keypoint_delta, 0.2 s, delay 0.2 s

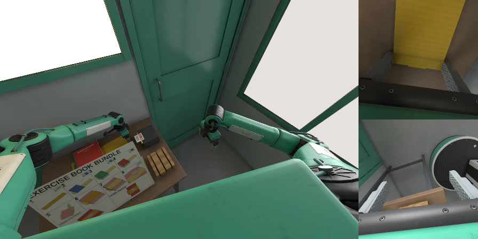R 152 608 349, 0 100 0, 41 -1 -91, 110. L -377 773 470, 0 100 0, -62 0 78, 89. Base. Head -15 50. Camera 787, 0 77 63, 100 0 0

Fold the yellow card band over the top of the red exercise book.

R500500500500499499500499499 L467437473539495526532497536 B500500500
